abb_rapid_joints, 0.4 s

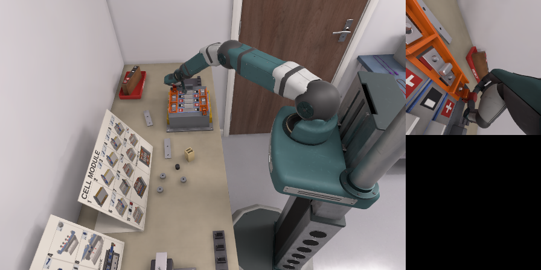R joints 38 85 47 -1 -49, 664 -499 97, -2 -57 -82, 100 -3 0, 7, tips 17 31 107, 18 61 108, 7 45 63. Torso joints 844. Base. Camera 244 579 936, 16 -65 -74, -97 -22 -1
MoveAbsJ [38.5,85.0,47.2,-0.9,-48.8], vmax, fine, tool0;
g_MoveTo 6.8;
Set_thumb [17.2,31.2,106.8];
Set_index [18.0,61.1,107.7];
Set_middle [6.7,44.9,63.1];
Set_torso [844.4];
Set_base [0.0,0.0,0.0];

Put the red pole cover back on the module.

MoveAbsJ [38.4,84.6,47.6,-1.1,-48.7], vmax, fine, tool0;
g_MoveTo 4.5;
Set_thumb [16.2,31.2,106.8];
Set_index [18.0,60.0,107.7];
Set_middle [6.7,44.4,63.4];
Set_base [0.1,0.0,0.0];
